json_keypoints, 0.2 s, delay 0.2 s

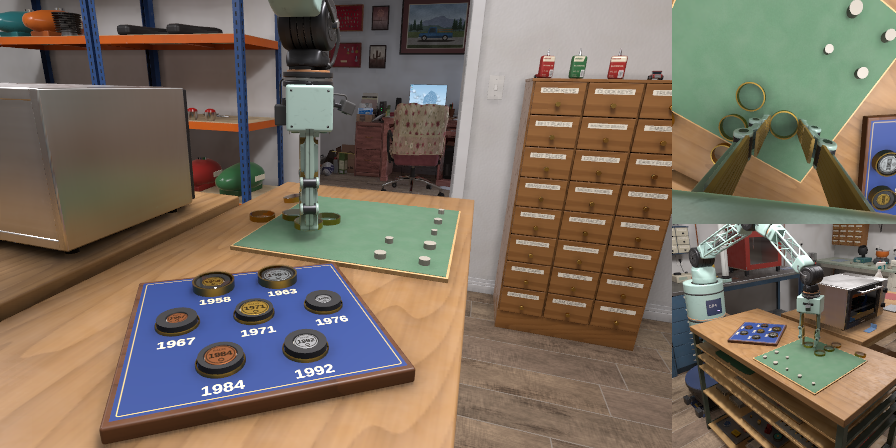R 1036 46 911, 0 0 -100, -91 -41 0, 55. Base. Camera 291 -255 1155, 90 29 -31, 32 -95 2
{"arm": {"points": [1035.7, 46.3, 1031.0, 1070.4, 61.9, 911.1, 1001.7, 30.6, 910.9]}, "base": [0.0, 0.0, 0.000]}

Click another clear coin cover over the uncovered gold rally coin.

{"arm": {"points": [987.3, 37.4, 1061.6, 1017.2, 50.8, 941.5, 957.1, 23.6, 941.6]}}
